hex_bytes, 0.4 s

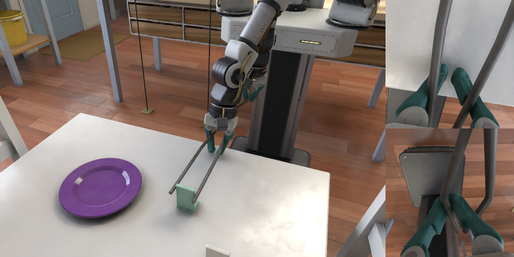R 173 458 817, -6 99 9, -99 -7 13, 0. L 56 476 585, -13 96 -24, -92 -3 39, 5. Camera 1227, 0 58 82, 100 1 0

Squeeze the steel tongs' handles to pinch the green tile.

80D7FC7A38307FD826FFF81B8217B97F77FF834E70
